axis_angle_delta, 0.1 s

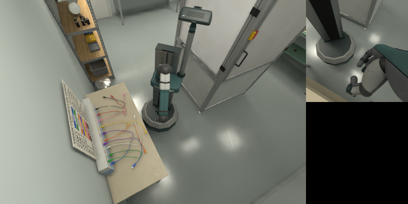R 474 87 98, 5 -58 -81, -64 60 -48, 17, tips 17 24 106, 17 69 108, 6 44 74. Base. Camera 1023 222 1283, -51 -17 -84, -32 95 1

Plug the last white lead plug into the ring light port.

position: 0.6 -5.9 -1.3; rotation: 0.01 0.96 -0.28 11.6; gripper: 1.7; thumb: 0.0 0.0 0.0; index: 0.0 0.0 0.0; middle: 0.0 0.0 0.0
